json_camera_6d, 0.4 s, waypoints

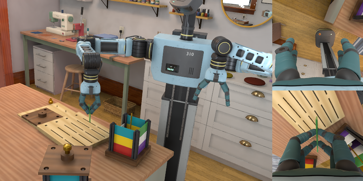R -202 82 1251, -9 93 36, 98 1 21, 0, tips 19 -8 130, 19 6 130, -19 6 130, -19 -8 131. L 310 33 1182, -8 93 36, -96 -18 24, 112, tips 19 66 131, 19 -66 131, -19 -66 131, -19 66 131. Base. Camera 712, 8 -93 -36
{"right": {"position": [-0.202, 0.082, 1.251], "rotation": [-0.196, -0.371, 0.908, 0.977, 0.008, 0.215], "gripper": 0.000, "thumb": [0.019, -0.008, 0.130], "index": [0.019, 0.006, 0.130], "middle": [-0.019, 0.006, 0.130], "ring": [-0.019, -0.008, 0.131]}, "left": {"position": [0.310, 0.033, 1.182], "rotation": [-0.285, 0.330, -0.900, -0.955, -0.175, 0.238], "gripper": 0.112, "thumb": [0.019, 0.066, 0.131], "index": [0.019, -0.066, 0.131], "middle": [-0.019, -0.066, 0.131], "ring": [-0.019, 0.066, 0.131]}, "base": [0.000, 0.000, 0.000]}

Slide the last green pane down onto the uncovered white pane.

{"right": {"position": [-0.082, 0.063, 1.200], "rotation": [0.328, -0.322, 0.888, 0.942, 0.188, -0.279], "gripper": 0.000, "thumb": [0.019, 0.010, 0.120], "index": [0.019, -0.023, 0.111], "middle": [-0.019, -0.021, 0.112], "ring": [-0.019, 0.021, 0.111]}, "left": {"position": [0.311, 0.033, 1.182], "rotation": [-0.285, 0.328, -0.901, -0.955, -0.176, 0.238], "gripper": 0.112, "thumb": [0.019, 0.066, 0.131], "index": [0.019, -0.066, 0.131], "middle": [-0.019, -0.066, 0.131], "ring": [-0.019, 0.066, 0.131]}, "base": [0.000, 0.000, 0.000]}
